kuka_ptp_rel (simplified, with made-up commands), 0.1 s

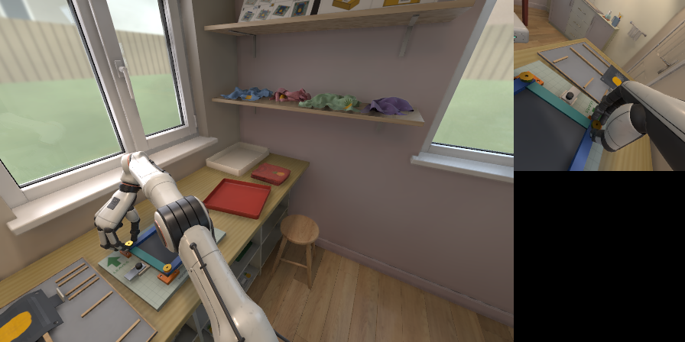R joints 2 51 46 -7 120 -154, 705 98 865, 0 0 -100, -36 93 0, 17, tips 20 46 176, 34 83 178, 9 84 177, -15 61 80, -31 59 73. Torso joints 359. Base. Camera 9 95 1452, 64 -59 -49, -68 -73 0

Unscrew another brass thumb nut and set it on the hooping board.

GRIP(19.7)
SET_index({index_x -0.1, index_y 1.8, index_z 0.1})
SET_middle({middle_x 0.3, middle_y 1.3, middle_z 0.0})
